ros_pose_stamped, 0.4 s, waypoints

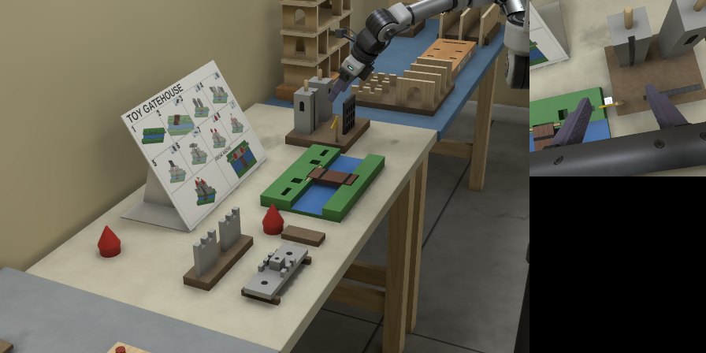R 736 18 170, 51 10 -85, 19 -98 0, 72. Base. Camera -242 1554 839, 56 -69 -45, -79 -61 -4
pose: {position: {x: 0.7363, y: 0.0179, z: 0.1701}, orientation: {x: -0.958, y: -0.092, z: -0.269, w: 0.024}}
gripper: {position: 0.0717}
base: {forward: 0.0000, left: 0.0000, turn_left: 0.000}

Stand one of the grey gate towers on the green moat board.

pose: {position: {x: 0.8361, y: -0.0849, z: 0.1929}, orientation: {x: -0.958, y: -0.092, z: -0.271, w: 0.022}}
base: {forward: -0.0002, left: 0.0002, turn_left: 0.000}
